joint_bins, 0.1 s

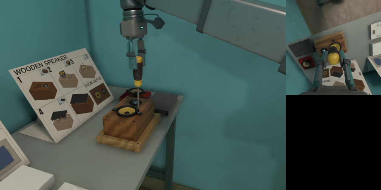R joints 26 104 156 156 -1 -108 169, 703 -329 290, -8 2 -100, 26 96 0, 32. Torso joints 620. Base. Camera 438 286 466, 34 -85 -40, -93 -37 -1

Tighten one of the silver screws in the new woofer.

128 128 128 128 128 128 128 3 128 128 128 128
